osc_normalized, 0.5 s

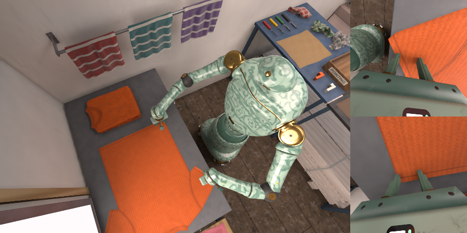R 573 -234 800, 0 0 -100, 100 0 0, 45. L 473 241 798, 0 0 -100, 100 0 0, 45. Base. Camera 681 187 1996, -18 -32 -93, -89 46 1

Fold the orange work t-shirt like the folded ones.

[0.001, -0.002, -0.030, 0.000, 0.000, 0.000, 0.18, 0.000, -0.001, -0.027, 0.000, 0.000, 0.000, 0.18, 0.000, 0.000, 0.000]
